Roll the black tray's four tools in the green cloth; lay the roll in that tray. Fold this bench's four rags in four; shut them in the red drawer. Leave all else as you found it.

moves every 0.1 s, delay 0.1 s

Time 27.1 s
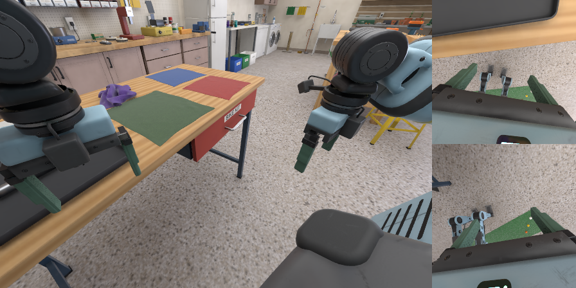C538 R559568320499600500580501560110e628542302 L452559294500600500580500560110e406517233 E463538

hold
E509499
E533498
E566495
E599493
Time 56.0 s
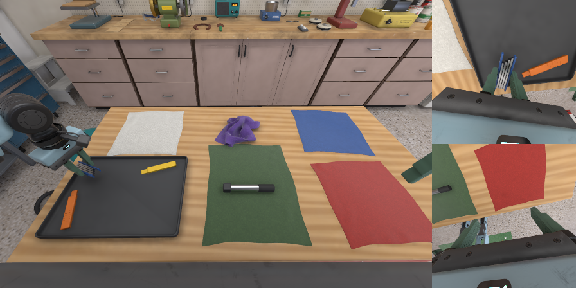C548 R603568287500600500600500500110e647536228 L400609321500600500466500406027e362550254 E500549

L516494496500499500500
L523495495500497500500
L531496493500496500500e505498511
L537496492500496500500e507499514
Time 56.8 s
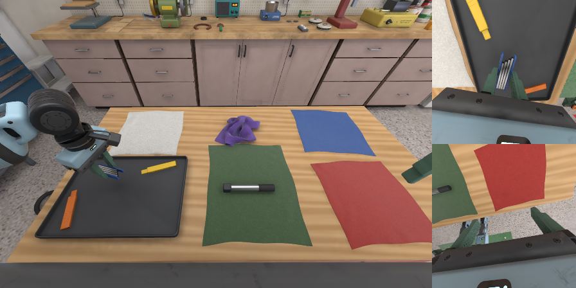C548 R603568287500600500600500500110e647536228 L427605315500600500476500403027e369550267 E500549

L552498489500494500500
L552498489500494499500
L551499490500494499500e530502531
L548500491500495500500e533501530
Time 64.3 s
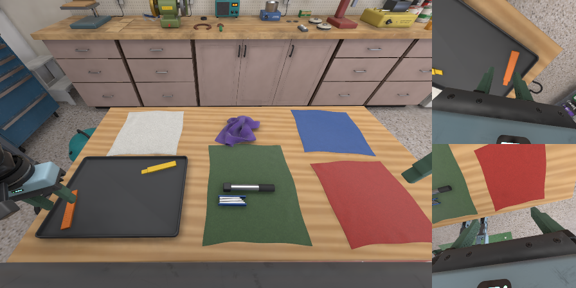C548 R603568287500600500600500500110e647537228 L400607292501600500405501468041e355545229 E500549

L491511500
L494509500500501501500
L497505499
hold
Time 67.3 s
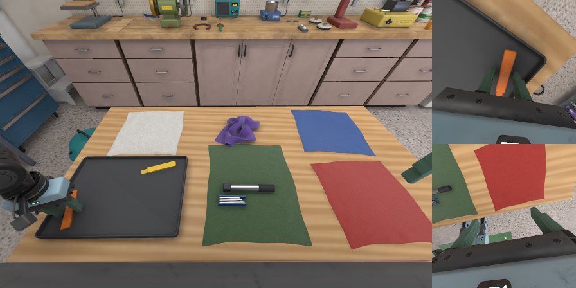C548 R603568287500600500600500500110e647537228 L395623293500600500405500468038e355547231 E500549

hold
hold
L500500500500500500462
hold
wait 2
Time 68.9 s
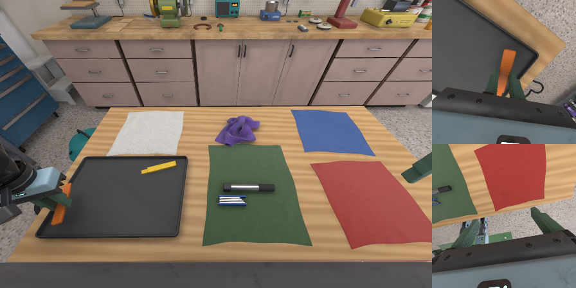C548 R603568287500600500600500500110e647536228 L397610293500600500405500468021e355545230 E500549

L514495501500497500500
L521496501500494500500
L529496502500492500500
L536496502500490500500
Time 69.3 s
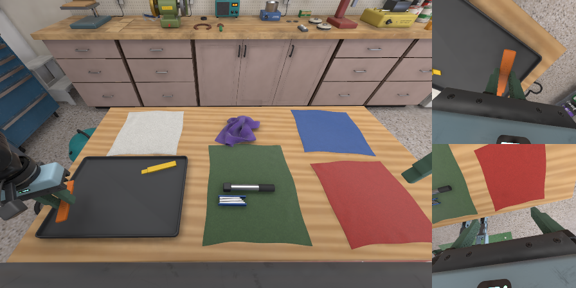C548 R603568287500600500600500500110e647536228 L406608294500600500408500461021e356547236 E500549

L542497502500488500500
L546498503500486500500e512507540
L549498503500485500500
L552497503500484499500
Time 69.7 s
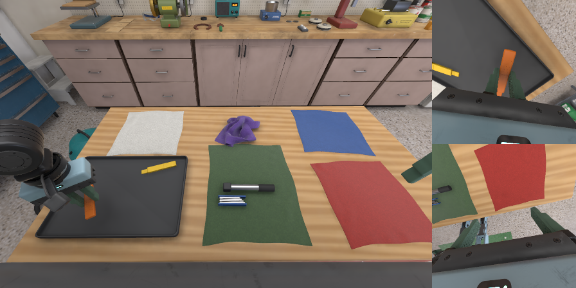C548 R603568287500600500600500500110e647536228 L423607295500600500416500446021e361550253 E500549

L554498503499484499500
L555498503499484500500
L555499503500483500500e539507550
L554499503500484500500e542505546
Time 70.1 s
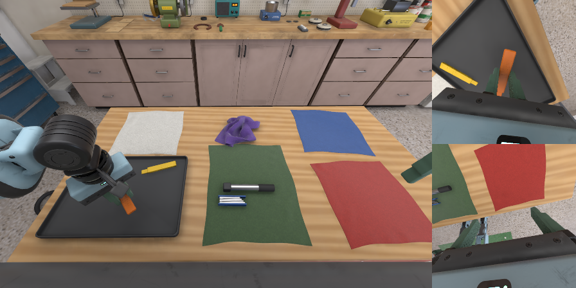C548 R603568287500600500600500500110e647536228 L447606296500600500431500428021e376555275 E500549

L551499503500485499500e542506539
L550500502500486499500e544507535
L548500502500487500500e544506531
L547500503500488500500e545505526
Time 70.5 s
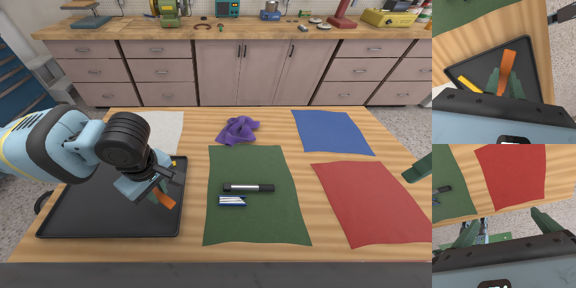C548 R603568287500600500600500500110e647536228 L469605297500600500448500415021e395557290 E500549

L549501503500488500500e547504523
L550502503500487499500e549504520
L552503503500487499500
L553503503500487500500
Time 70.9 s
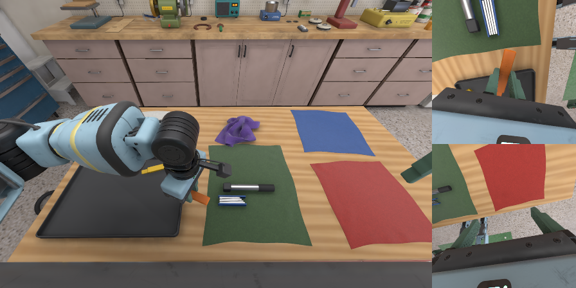C548 R603568287500600500600500500110e647537228 L490606298500600500465500406021e416559299 E500549

L553503503500487500500
L552504503500488499500
L549505503501489499500
L546505503501490500500
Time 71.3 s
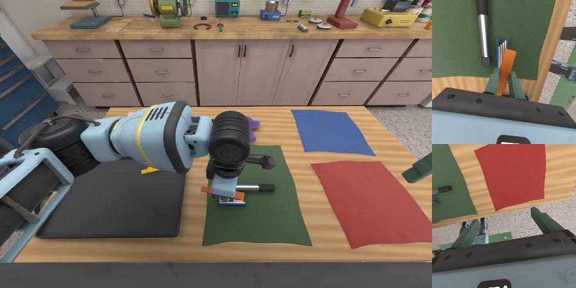C548 R602568287500600500600500500110e647536228 L513608300500600499483499401021e438561302 E500549

L542506503500491500500
L537506502500492499500
L529506502500494499500e528499496
L523506501500496500500
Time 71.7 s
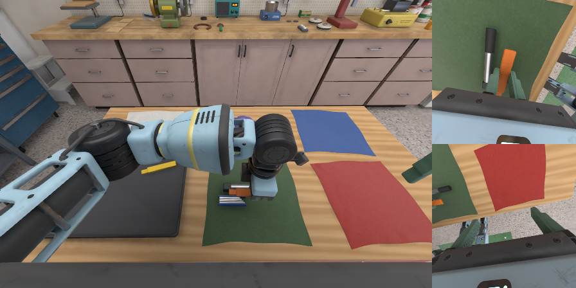C548 R602568287500600500600500500110e647536228 L530610300500600499496499400021e454561300 E500549

L517507501
L512509500
L509511500
L508513500
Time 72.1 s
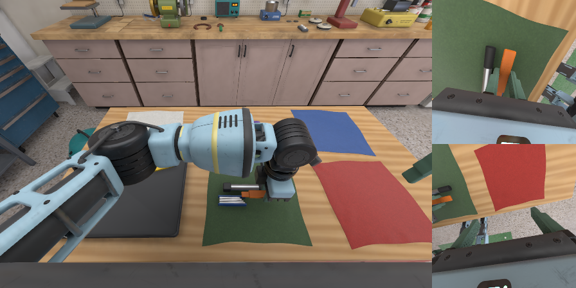C548 R603568287500600500600500500110e647536228 L537614301500600499499499400021e460563298 E500549

L507515501
L506515500
L504512500
L503508500
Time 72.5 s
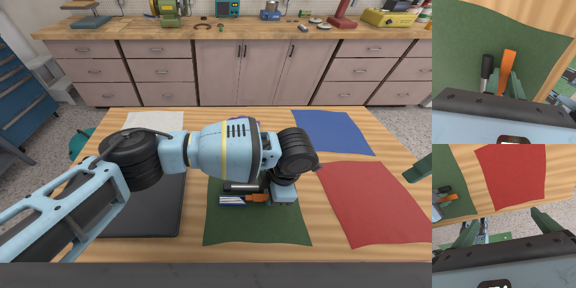C548 R603568287500600500600500500110e647536228 L540620301500600499499499400021e463565296 E500549

L502505500
hold
hold
hold
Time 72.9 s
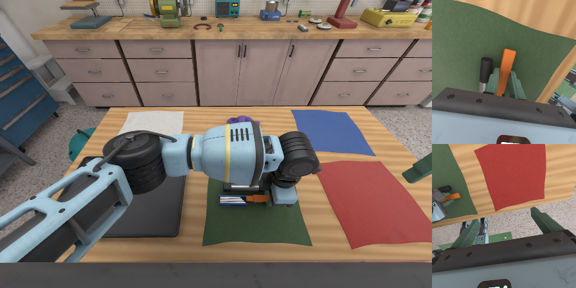C548 R603568287500600500600500500110e647536228 L540621301499600500499500400021e464566296 E500549

L501502499500500498500
L502502499
L503501499
L503500499
L503500499500499499500
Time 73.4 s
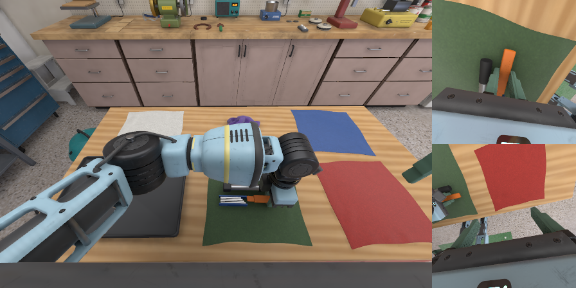C548 R603568287500600500600500500110e647536228 L541621301500600500499500400021e464566296 E500549

L502500499
L501501500500500499500
L501501500
hold
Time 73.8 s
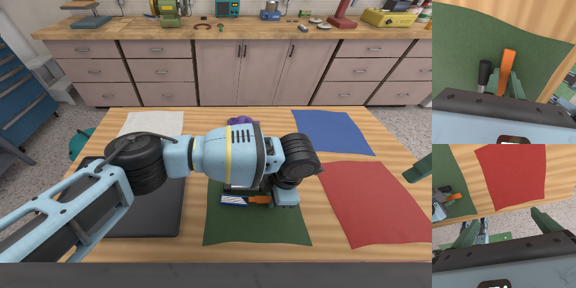C548 R603568287500600501600500500110e647536228 L542621300501600500499500400021e464566296 E500549

hold
hold
L500502501
L500504501
L500505500
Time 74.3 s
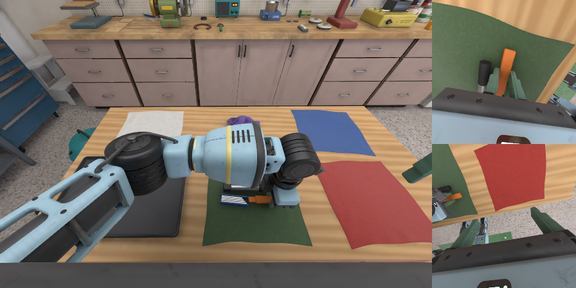C548 R603568287500600500600500500110e647536228 L542621301501600500500500400021e465566296 E500549

L500505500
L500505500
L500500500
hold
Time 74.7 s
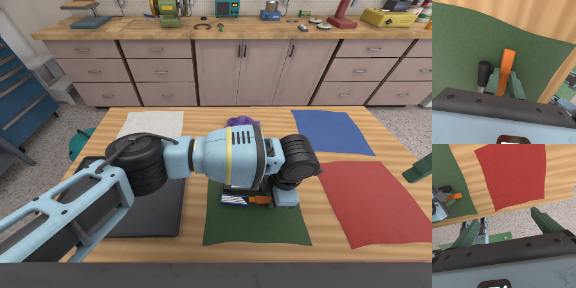C548 R603568287500600501600500500110e647536228 L542622301501600500499500400021e465567296 E500549

L500500501
hold
hold
hold
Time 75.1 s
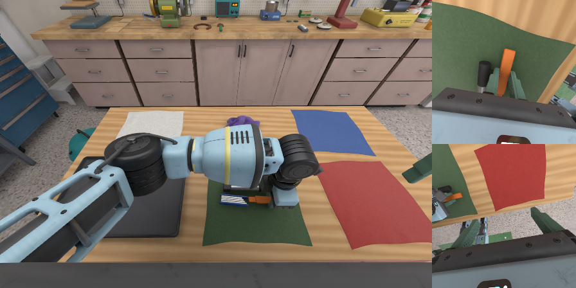C548 R603568287500600500600500500110e647536228 L542622301502600500499500400021e464567296 E500549

L500500500500500501510
L500500500500500500508
hold
hold
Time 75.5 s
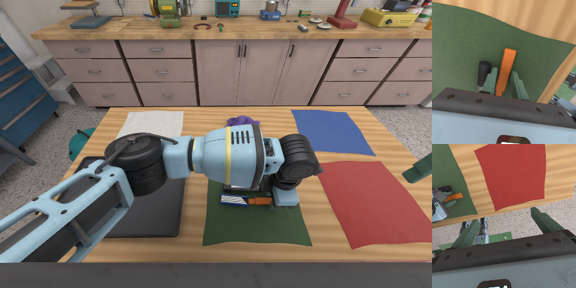C548 R603568287500600500600500500110e647536228 L542622301501600500499500400029e464567296 E500549

hold
hold
L500495500
L500490500
L499486500
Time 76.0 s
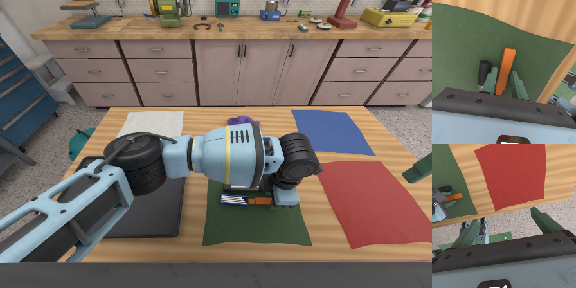C548 R603568287500600500600500500110e647536228 L542619301502600500499500400029e464566296 E500549

L499485500
L498484500
L498485501
L493488503
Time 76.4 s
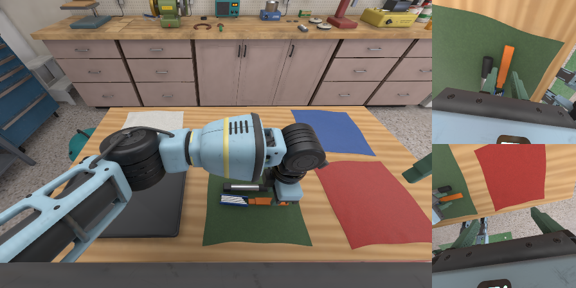C548 R603568287500600500600500500110e647536228 L541613301502600500500500400029e463563297 E500549

L487490504500500501504
L477491507
L467491510500500500506
L458492514
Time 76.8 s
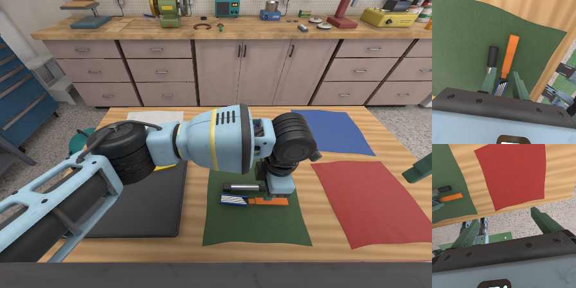C548 R602568287500600500600500500110e647536228 L532609304501600500500500400037e454562300 E500549

L453492515500500500503e454495507
L450493516e452494504
L449495516e452496501
L450496516
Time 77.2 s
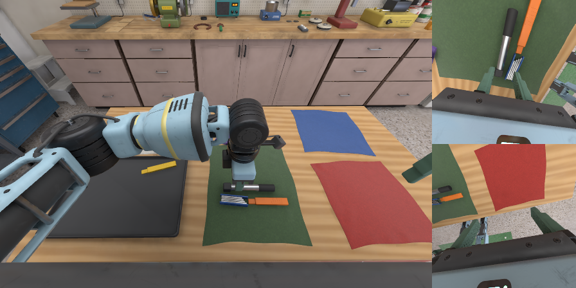C548 R603568287500600501600500500110e647537228 L511606310502600500500500400040e434560302 E500549

L451498516
L454498516500498500500
L456500515500496501503
L455501516500494501500
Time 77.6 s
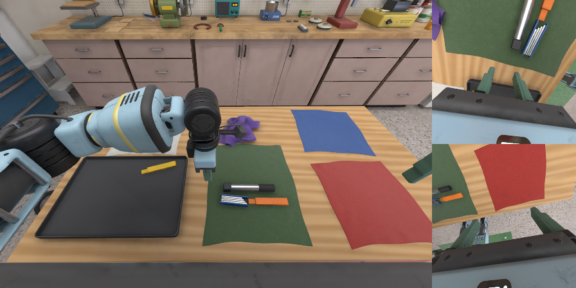C548 R603568287500600501600500500110e647537228 L488605318501600500503500400043e415559299 E500549

L453501517500491500500
L452501517499488500500
L453502517499487501500e467495485
L458502515500488501500
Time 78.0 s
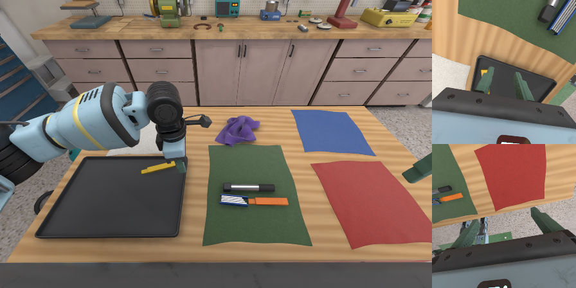C548 R603568287500600501600500500110e647537228 L470606324501600500518499402043e400559293 E500549

L465502512500490500500
L474503508500492500500
L481503505500495500500
L487507503
